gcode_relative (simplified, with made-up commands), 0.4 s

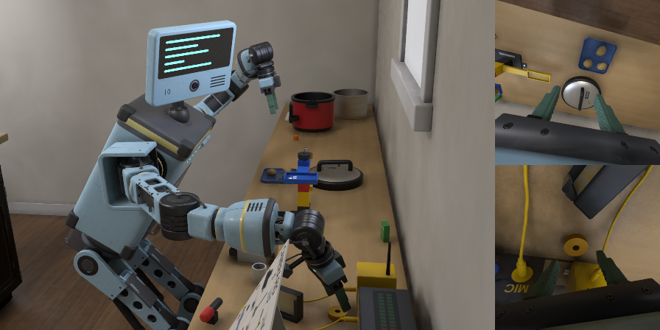R 651 -526 52, 33 19 -93, -50 87 0, 64. L 402 323 300, 21 -1 -98, -1 100 -1, 58. Base. Camera 650 -1683 792, -16 93 -33, 99 16 -3

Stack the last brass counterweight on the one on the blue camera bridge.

T1 G91 G1 X-0.7 Y0.1 Z-28.7
